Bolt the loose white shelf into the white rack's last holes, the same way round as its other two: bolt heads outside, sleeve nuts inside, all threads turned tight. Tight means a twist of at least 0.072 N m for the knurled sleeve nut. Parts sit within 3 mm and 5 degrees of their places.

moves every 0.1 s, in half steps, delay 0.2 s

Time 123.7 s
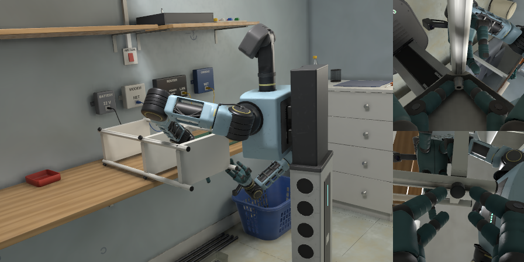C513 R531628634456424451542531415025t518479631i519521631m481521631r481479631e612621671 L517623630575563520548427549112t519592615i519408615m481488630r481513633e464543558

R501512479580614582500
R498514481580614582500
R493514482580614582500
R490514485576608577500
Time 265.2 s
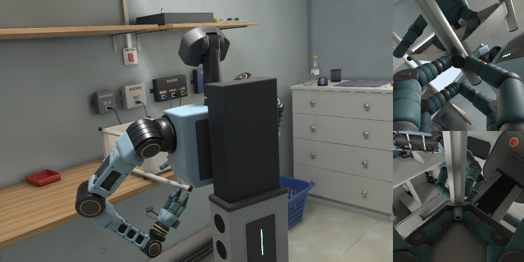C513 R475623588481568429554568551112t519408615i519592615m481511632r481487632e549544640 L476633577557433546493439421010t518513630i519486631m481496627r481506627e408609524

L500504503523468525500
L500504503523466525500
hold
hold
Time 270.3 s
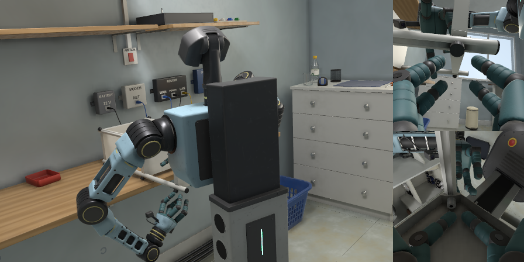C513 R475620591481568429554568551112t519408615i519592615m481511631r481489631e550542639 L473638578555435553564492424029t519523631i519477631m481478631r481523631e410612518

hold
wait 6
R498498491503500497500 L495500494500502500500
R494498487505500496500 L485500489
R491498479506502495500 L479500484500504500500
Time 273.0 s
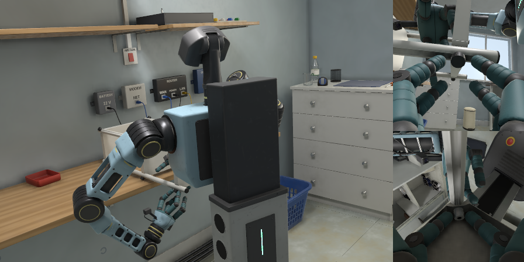C513 R472623586483571432557563552112t519408615i519592615m481517631r481484631e543541637 L472634578556435552562492422029t519523631i519477631m481478631r481523631e407609517

Rr500494502
Rm500494500r500498501
Rr500506501
Rr500508501
Rm500495499r500508501
Rm500493498r500507499
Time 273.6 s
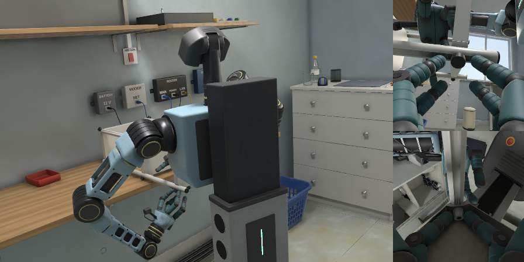C513 R472623586483571432557563552112t519408615i519592615m481514632r481486632e543541637 L472634578556435552562492422029t519523631i519477631m481478631r481523631e407609517

Rm500490497r500507497
Rm500487495r500506496
Rm500485494r500503497 Lt500500499
Rm500484493r500503497
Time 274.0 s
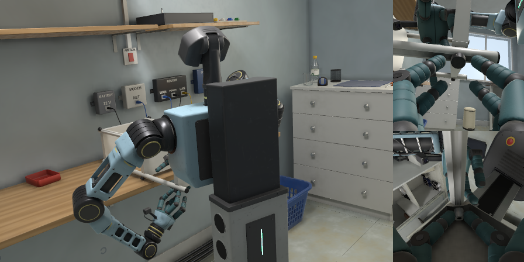C513 R472622586483571432557563552112t519408615i519592615m481513632r481488633e543541637 L472634578556435552562492422029t519522631i519477631m481478631r481523631e407609517

Rr500504496
hold
Lt500500501
hold
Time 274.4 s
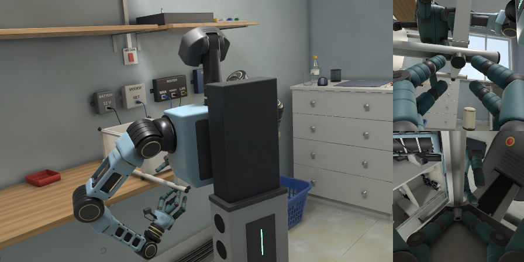C513 R472623586483572432557563553112t519408615i519592615m481511631r481486630e543541637 L472634578556435552562492422029t519522631i519477631m481478631r481523631e407609517

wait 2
Lt500499500i500501500m500501500r500499500
Lt500494498i500508498m500508498r500492498
L502500499505496503500t500489497i500516495m500517495r500483495
L497502503521474519500t500484494i500523491m500524491r500476491
L491502505538448536500t500504502i500496502m500495502r500505502
L487502506552428551500t500508503i500493503r500512504
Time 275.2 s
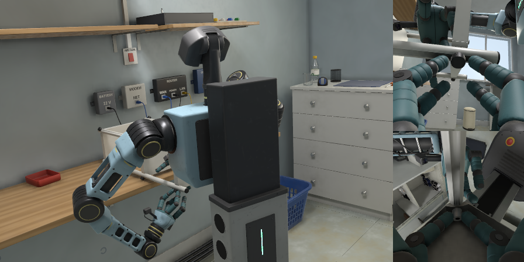C513 R472623586483572432557563553112t519408615i519592615m481511631r481486630e543541637 L472634578556435551564495424013t519514629i519485629m481492627r481509627e408609517

L487498506560418557500t500509502i500491502m500486504
L487494506564414559500t500504500i500495501
L487492506561416559500t500500499i500499500
L491492505545436543500t500498500e508506488
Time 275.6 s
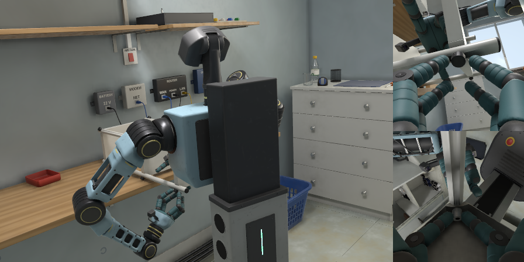C513 R472623586483572432557563553112t519408615i519592615m481511631r481486630e543541637 L470634579553435554583529452027t519522631i519479631m481481631r481519631e409611513

L497492503
L501494502512484511500
hold
hold
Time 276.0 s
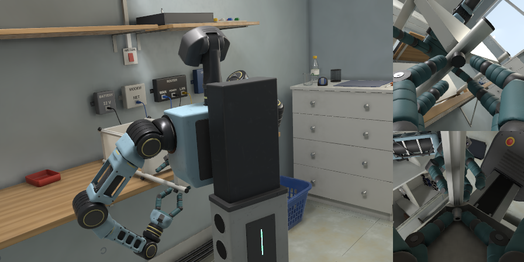C513 R472623586483572432557563553112t519408615i519592615m481511631r481486630e543541637 L468633580550433555583554490026t519521631i519479631m481479631r481520631e410611511

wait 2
Lt500495500i500505500m500505500r500495500
hold
Lt500495500i500505500r500495500
Lt500495500i500505500m500505500r500495500
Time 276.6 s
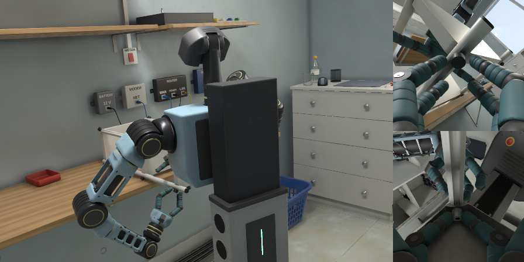C513 R472623586483572432557563553112t519408615i519592615m481511631r481486630e543541637 L468633580550433555583555492019t519517631i519482631m481482631r481517631e410611511

Lt500496500i500505500m500504500r500495500
L499498498503498503500t500499500i500501500m500502500r500499500
L497496500513482513500t500487494i500519491m500517492r500483492
L494494499523468522500t500477487i500534479m500531481r500469480
L496494498523468522500t500474485i500537475m500532478r500467477
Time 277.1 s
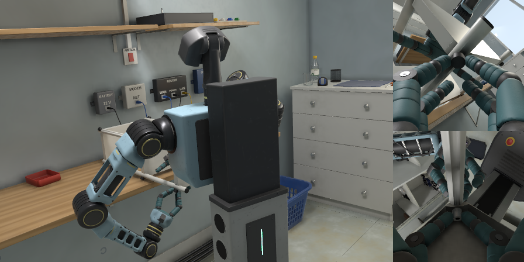C513 R472623586483572432557563553112t519408615i519592615m481511631r481486630e543541637 L468633580550433555583556492014t519515632i519484632m481487631r481513631e410611511

Lt500477487i500535478m500524484r500475483
L500498497508490506500t499477487i500536476m500525483r500475482
Lt499476486i500537475m500526482r500474481
hold
